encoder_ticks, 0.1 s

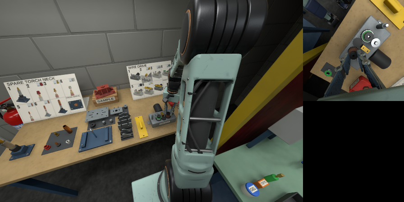R joints 16 16 -5 118 2 46 -166, 412 -141 949, 0 0 -100, 60 80 0, 24. Torso joints 335. Base. Camera 1 111 1478, 71 -22 -67, -29 -96 0
2227,2227,1987,3394,2075,2572,161,24,335,0,0,2048

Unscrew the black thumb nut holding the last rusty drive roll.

2227,2223,1986,3395,2075,2574,162,0,335,0,0,2048
